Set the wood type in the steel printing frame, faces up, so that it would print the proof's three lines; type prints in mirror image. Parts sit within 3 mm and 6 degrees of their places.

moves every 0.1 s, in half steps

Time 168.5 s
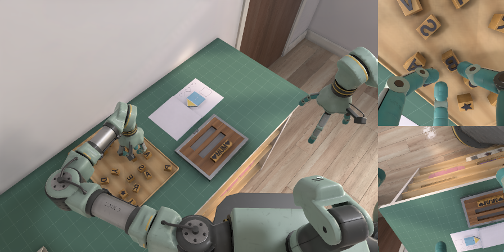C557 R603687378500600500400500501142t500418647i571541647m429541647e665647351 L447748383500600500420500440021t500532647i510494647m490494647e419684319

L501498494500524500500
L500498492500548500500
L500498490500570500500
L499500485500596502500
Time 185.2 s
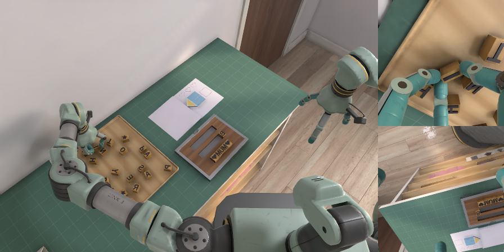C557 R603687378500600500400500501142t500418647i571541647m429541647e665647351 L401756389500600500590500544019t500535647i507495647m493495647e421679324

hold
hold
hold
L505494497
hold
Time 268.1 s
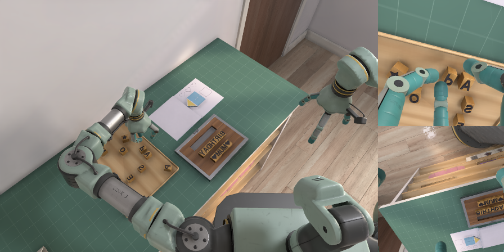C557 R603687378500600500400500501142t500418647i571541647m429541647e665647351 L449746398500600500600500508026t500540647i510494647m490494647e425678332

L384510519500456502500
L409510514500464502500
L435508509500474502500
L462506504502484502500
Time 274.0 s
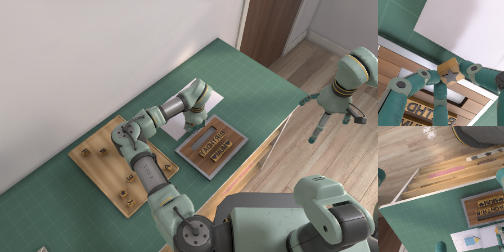C557 R603687378500600500400500501142t500418647i571541647m429541647e665647351 L507746410493600507463491593019t500534647i507495646m493495646e457689361

L625510510509426498500e606506551
L596510508507442497500e582498536
L569510504505458497500
L540506502504474499500
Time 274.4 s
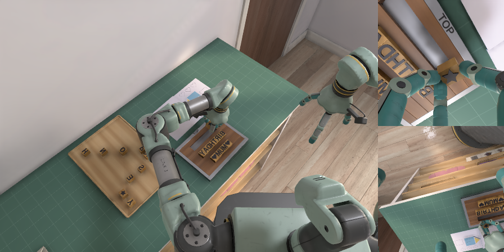C557 R603687378500600500400500501142t500418647i571541647m429541647e665647351 L526749412491599508431488572019t500534647i507495646m493495646e472690368

L520506500502486498500
hold
hold
hold
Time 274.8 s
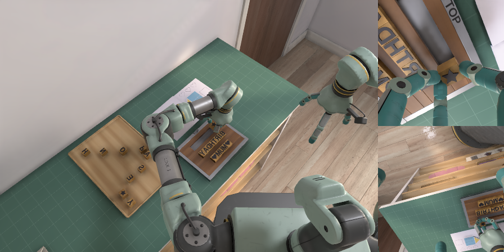C557 R603687378500600500400500501142t500418647i571541647m429541647e665647351 L528750412491599508427488567019t500534647i507495646m493495646e474691369

hold
hold
hold
L496498497
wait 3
L499508496503500505500
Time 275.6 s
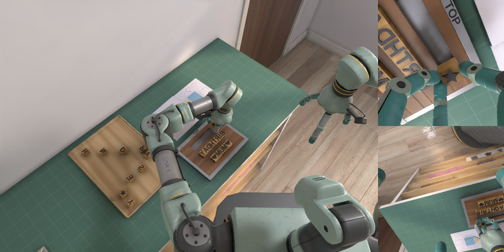C557 R603687378500600500400500501142t500418647i571541647m429541647e665647351 L528750412491599508427488567019t500534647i507495646m493495646e474691369

L499518496502500509500e515500505
L499524496502500509500e515498505
L498520498e511498504
L499512496e504500501
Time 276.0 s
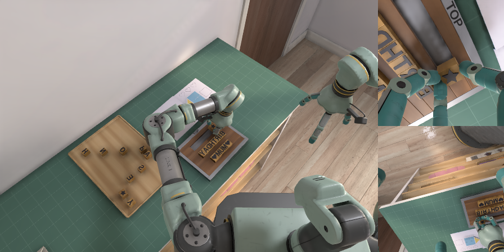C557 R603687378500600500400500501142t500418647i571541647m429541647e665647351 L528753412487599509427484567019t500534647i507495646m493495646e476691369

L501506494
L498498498494500491500
L495498503487500483500
L493500505485498483500
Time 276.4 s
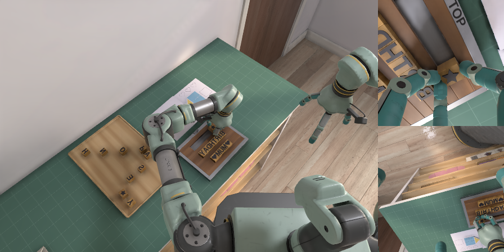C557 R603687378500600500400500501142t500418647i571541647m429541647e665647351 L528754412491599506427489567019t500534647i507495646m493495646e475692369

L495506503488500489500
L502506502495500495500
hold
L504500499
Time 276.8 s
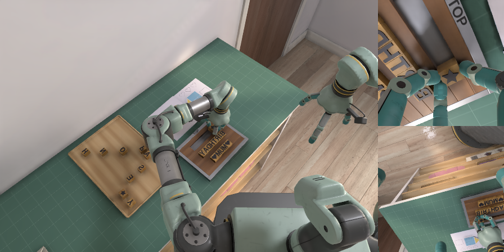C557 R603687378500600500400500501142t500418647i571541647m429541647e665647351 L528756413496600501426496568019t500534647i507495646m493495646e475693368

hold
L501498496
hold
hold
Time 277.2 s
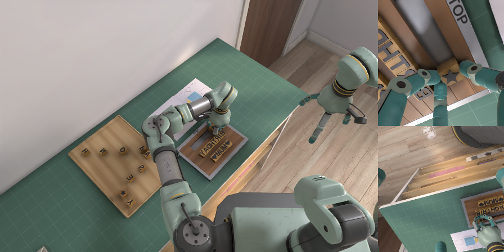C557 R603687378500600500400500501142t500418647i571541647m429541647e665647351 L528756413496600501426496567019t500535647i507495646m493495646e475693368

Lt500507500i503498500m497498500
hold
Lt500507500
Lt500505499
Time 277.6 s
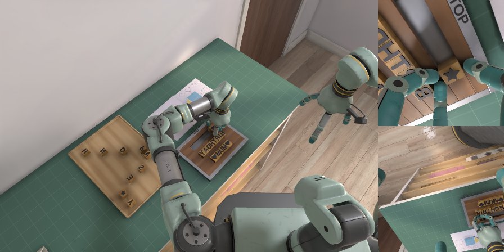C557 R603687378500600500400500501142t500418647i571541647m429541647e665647351 L528756413496600501426496567027t500541647i509493646m490493646e475693368

Lt500500499i501500500m499500500
Lt500498500m500501500
Li500501500
hold
Lt500499500
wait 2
L498486498
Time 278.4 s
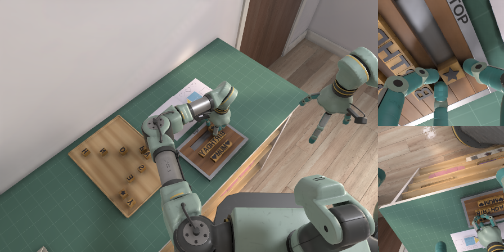C557 R603687378500600500400500501142t500418647i571541647m429541647e665647351 L528756413496600501426496567026t500540647i510494646m490494646e475693368

L498476498
L498462498
L498458498
L487456495500496500500
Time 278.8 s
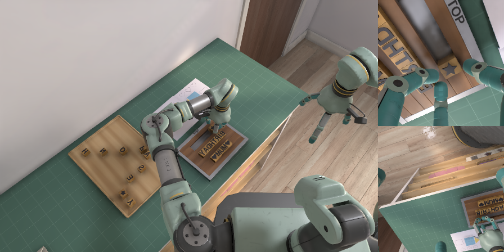C557 R603687378500600500400500501142t500418647i571541647m429541647e665647351 L528751413496600502426496567026t500540647i510494646m490494646e474690369

L469460491500490500500
L437470487500478500500
L406480482500466500500
L372490475500454498500
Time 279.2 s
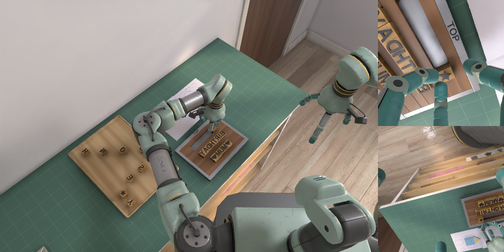C557 R604687378500600500400500501142t500418647i571541647m429541647e665647351 L520746411496600501419496559026t500540647i510494646m490494646e466687366

L349496470502448498500
L333498469502442498500
L329498468500440500500
L329498468500440500500
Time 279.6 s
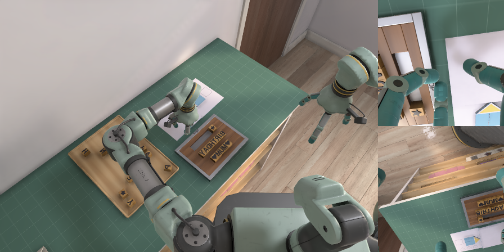C557 R603687378500600500400500501142t500418647i571541647m429541647e665647351 L492745406497600501405496530026t500540647i510494646m490494646e446688354

L331496467500440500500
L331496467500440500500
L331496469500440498500
L331496469502440498500
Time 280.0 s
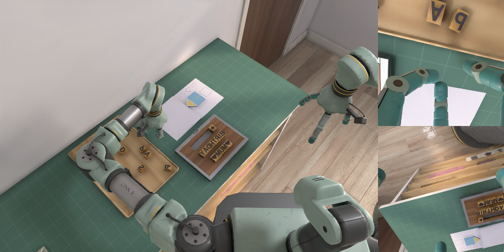C557 R603687378500600500400500501142t500418647i571541647m429541647e665647351 L463745401497600500400497494026t500540647i510494646m490494646e431687339

L331498469502440498500
L331498467502440500500
L333500467500440500500
L337502468500442498500
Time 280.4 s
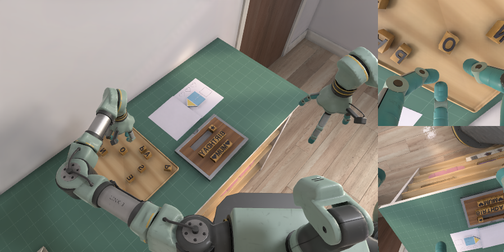C557 R603687378500600500400500501142t500418647i571541647m429541647e665647351 L433745396498600500409498459026t500540647i510494646m490494646e423686326

L341506469500444498500
L357508472502448500500
L377508474502456500500
L404508480502466500500
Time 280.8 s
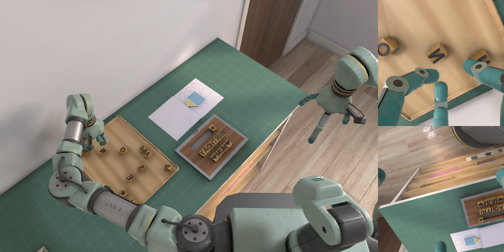C557 R603687378500600500400500501142t500418647i571541647m429541647e665647351 L407747391500600500426500432026t500540647i510494646m490494646e420685321

L431508486500474500500
L461506492
L481504494500492502500
hold
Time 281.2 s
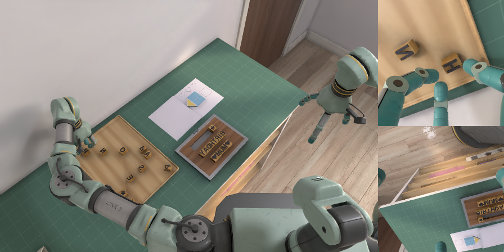C557 R603687378500600500400500501142t500418647i571541647m429541647e665647351 L398749389500600500435500424026t500540647i510494646m490494646e421686322

hold
L500496498
hold
L502496498
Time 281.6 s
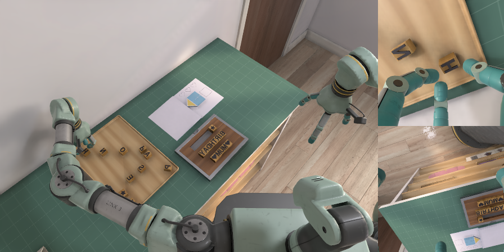C557 R603687378500600500400500501142t500418647i571541647m429541647e665647351 L397749389500600500435500424026t500540647i510494646m490494646e421686322

hold
hold
L504502501
L504510503
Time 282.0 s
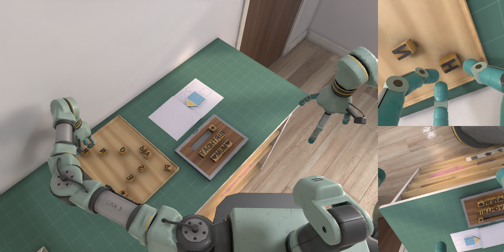C557 R603687378500600500400500501142t500418647i571541647m429541647e665647351 L397750389499600500435500424026t500540647i510494646m490494646e421686322

L504516503
L504518501
L502520498
L503520496
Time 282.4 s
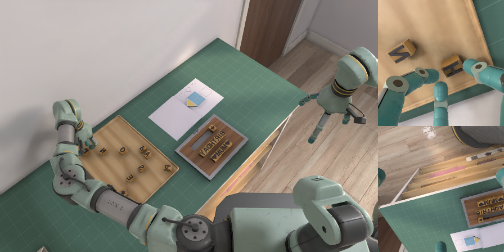C557 R603687378500600500400500501142t500418647i571541647m429541647e665647351 L398754390500600500435500424026t500540647i510494646m490494646e422688323

L503518496
L502514498
hold
hold
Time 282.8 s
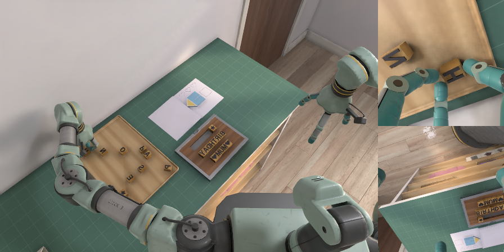C557 R603687378500600500400500501142t500418647i571541647m429541647e665647351 L398756390500600500435499424026t500540647i510494646m490494646e422689324

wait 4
L505496497
hold
L505494497
hold
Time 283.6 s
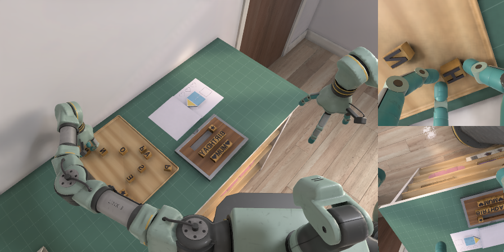C557 R603687378500600500400500501142t500418647i571541647m429541647e665647351 L398756390500600500435500424026t500540647i510494646m490494646e422689323

hold
hold
Lt500494500i497502500m503502500
hold
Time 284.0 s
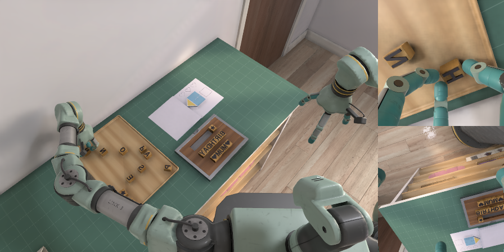C557 R603687378500600500400500501142t500418647i571541647m429541647e665647351 L398756390500600500435500424023t500537647i509495647m491495646e422689323

hold
Lt500495500i497502500m503502500
Lt500493499i497503499
Lt500491499m503503500
Lt500490498i497504499m503504499
Lt500490497i497506497m504505497
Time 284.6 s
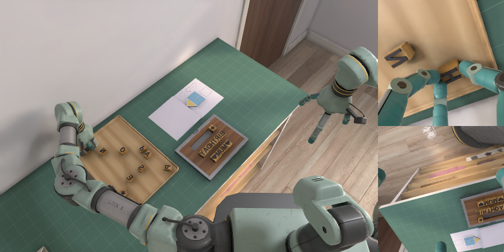C557 R603687378500600500400500501142t500418647i571541647m429541647e665647351 L398756390499600500435500424019t500534647i507494648m493495648e422689323

Lt500491497i496507496m502505497
hold
hold
hold
L503486496
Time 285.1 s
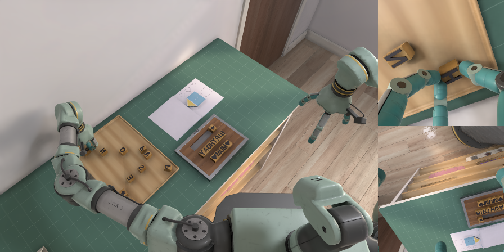C557 R603687378500600500400500501142t500418647i571541647m429541647e665647351 L398756390500600500435500424019t500534647i507495647m492495647e422689323

L503474496
L502460498
L505454497
L515452499502506500500
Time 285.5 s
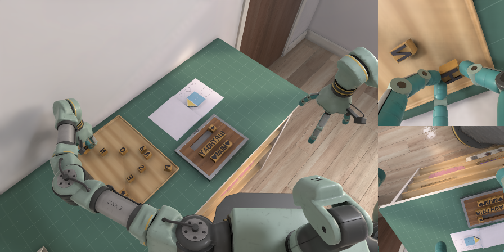C557 R603687378500600500400500501142t500418647i571541647m429541647e665647351 L398751390500600500435500424019t500534647i507495646m492495647e421687323

L533456501502512500500
L562468507502522500500
L592480511502532502500
L626490514502544502500
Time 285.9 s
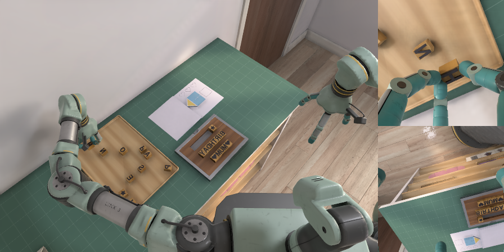C557 R603687378500600500400500501142t500418647i571541647m429541647e665647351 L407746391499600501427500432018t500534647i506495646m492495647e420685321

L650494517502552502500
L663496520502558502500
L667496521501560504500
L667496521501560504500
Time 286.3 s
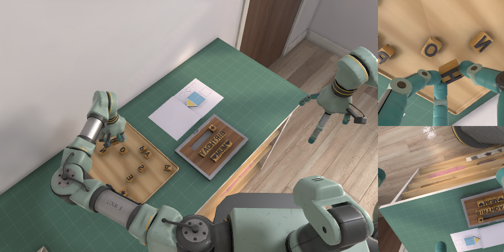C557 R603687378500600500400500501142t500418647i571541647m429541647e665647351 L433745395497600503409499459019t500534647i506495646m492495647e422686324

L669496521501560504500
L667496521501560504500
L667496521501560504500
L667498521499560506500
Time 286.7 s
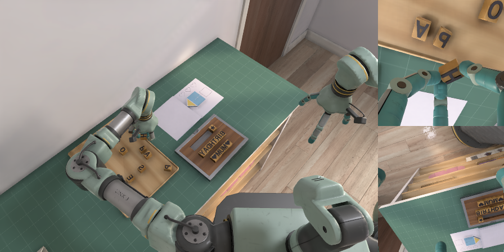C557 R603687378500600500400500501142t500418647i571541647m429541647e665647351 L461745399495600505400496494019t500534647i506495646m492495647e429688335

L667496521499560506500
L667498521499560506500
L667500521501560506500
L663504520501558506500
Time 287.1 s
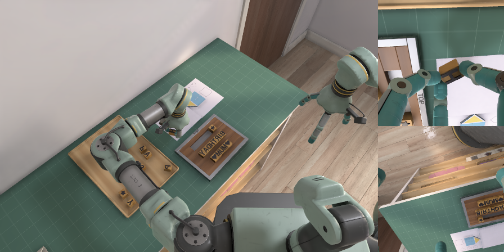C557 R603687378500600500400500501142t500418647i571541647m429541647e665647351 L490745404493600506405492529019t500534647i506495646m492495647e443689351

L658506519501556506500
L642510515499550506500
L624510514499544506500
L596510510499534504500
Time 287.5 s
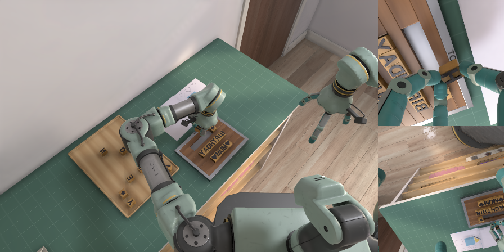C557 R603687378500600500400500501142t500418647i571541647m429541647e665647351 L516747407491599507419489557019t500534647i506495646m492495647e462688364

L568510506500526502500
L540508504
L520504500500508500500
hold
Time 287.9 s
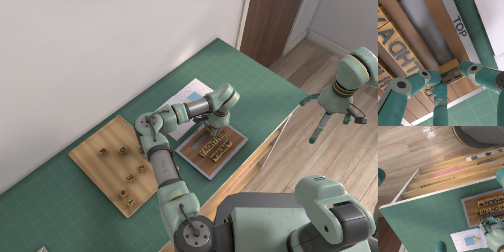C557 R603687378500600500400500501142t500418647i571541647m429541647e665647351 L525749409491599508426488567019t500534647i506495646m492495647e470689368

hold
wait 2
L500498498
L496500497500502500500
L493502496498504498500
